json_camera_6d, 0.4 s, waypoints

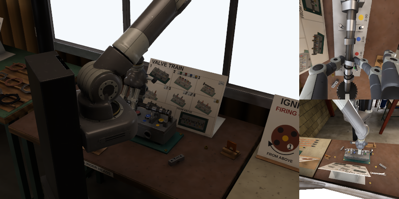R -56 14 1781, 1 87 49, -52 42 -74, 21, tips 0 -24 175, 30 107 171, 0 20 178, -30 94 176. Base. Camera 1078, 0 -86 -51
{"arm": {"position": [-0.056, 0.014, 1.781], "rotation": [0.855, 0.250, -0.454, -0.518, 0.422, -0.744], "gripper": 0.021, "thumb": [0.000, -0.024, 0.175], "index": [0.030, 0.107, 0.171], "middle": [0.000, 0.020, 0.178], "ring": [-0.030, 0.094, 0.176]}, "base": [0.000, 0.000, 0.000]}

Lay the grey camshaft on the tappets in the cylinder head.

{"arm": {"position": [-0.057, 0.018, 1.783], "rotation": [0.856, 0.249, -0.454, -0.518, 0.387, -0.763], "gripper": 0.007, "thumb": [0.000, 0.008, 0.160], "index": [0.030, 0.108, 0.171], "middle": [0.000, -0.030, 0.146], "ring": [-0.030, 0.094, 0.176]}, "base": [0.000, 0.000, 0.001]}
